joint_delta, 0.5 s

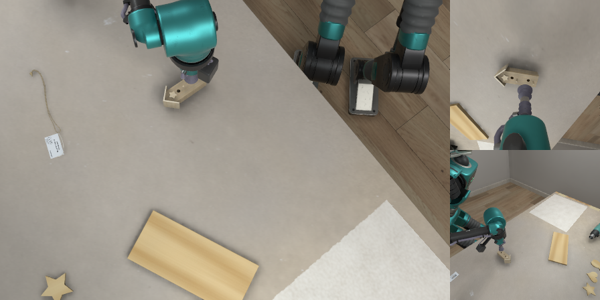R joints 127 98 -101 119 -98 83 133, 315 -375 51, 5 -6 -100, -93 36 -7, 40. Torso joints 330. Camera 602 -278 893, -20 -3 -98, -13 99 0

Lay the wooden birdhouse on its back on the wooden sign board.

R468487474486477445506460
